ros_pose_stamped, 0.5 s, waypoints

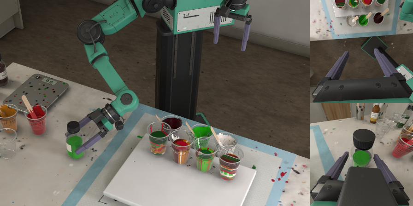R 382 -572 59, 14 -87 -47, -99 -15 0, 80. L 426 -58 380, 0 0 -100, -69 -72 0, 80. Camera 1638 -747 1264, -72 26 -64, 33 94 2
right_pose: {position: {x: 0.3819, y: -0.5716, z: 0.0587}, orientation: {x: 0.651, y: -0.558, z: 0.391, w: 0.335}}
right_gripper: {position: 0.0799}
left_pose: {position: {x: 0.4261, y: -0.0579, z: 0.3801}, orientation: {x: 0.927, y: -0.374, z: -0.002, w: 0.001}}
left_gripper: {position: 0.0800}

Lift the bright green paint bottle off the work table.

right_pose: {position: {x: 0.3844, y: -0.5828, z: 0.0519}, orientation: {x: 0.652, y: -0.557, z: 0.392, w: 0.333}}
right_gripper: {position: 0.0399}
left_pose: {position: {x: 0.4260, y: -0.0576, z: 0.3801}, orientation: {x: 0.927, y: -0.374, z: -0.002, w: 0.001}}
